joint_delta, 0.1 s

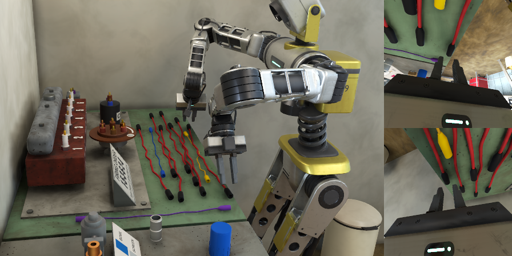R joints 103 49 -129 125 -106 94 -9, 329 -309 48, -3 -54 -84, 100 -6 0, 23. L joints 97 30 -121 126 -95 96 13, 289 211 49, -6 54 -84, -99 -11 0, 24. Torso joints 437. Base. Camera 571 1270 608, -15 -92 -35, -99 14 4

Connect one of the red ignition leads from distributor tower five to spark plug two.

R490496497497492494505500 L489495494494490495504500 B500500500
